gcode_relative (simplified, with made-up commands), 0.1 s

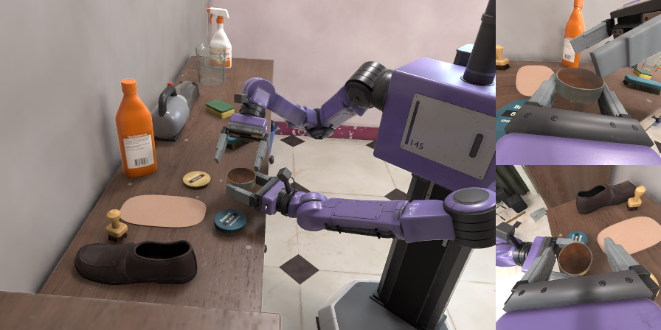R 426 -378 139, 73 38 -57, 46 -89 1, 94. L 426 -367 78, 21 -98 0, -98 -21 0, 74. Camera 1017 225 665, -61 -58 -54, -71 71 3

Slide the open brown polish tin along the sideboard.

T1 G91 G1 X-0.1 Y0.8 Z-9.0
T2 G91 G1 X0.0 Y0.0 Z0.0 A0.0 B0.0 C0.0 S63.6
